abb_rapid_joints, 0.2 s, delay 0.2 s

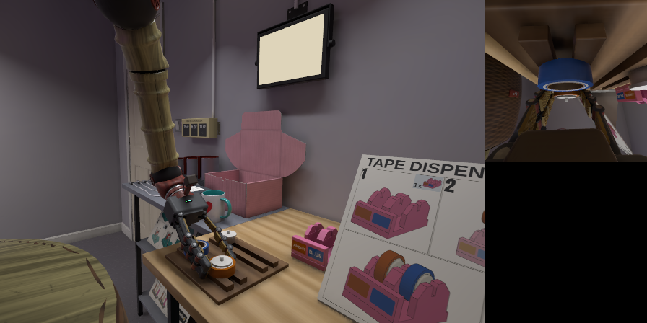R joints -46 42 36 79 -37 76 -16, 433 180 38, -2 -85 -52, 100 -2 -1, 56. Torso joints 301. Base. Camera 131 -220 308, 68 73 -12, 73 -68 2
MoveAbsJ [-45.5,42.5,35.8,78.9,-37.0,75.7,-16.1], vmax, fine, tool0;
g_MoveTo 56.4;
Set_torso [301.4];
Set_base [0.0,0.0,0.0];

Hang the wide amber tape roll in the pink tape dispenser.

MoveAbsJ [-45.2,41.4,35.6,79.5,-36.9,75.6,-16.7], vmax, fine, tool0;
g_MoveTo 46.9;
Set_base [-0.1,0.0,0.0];
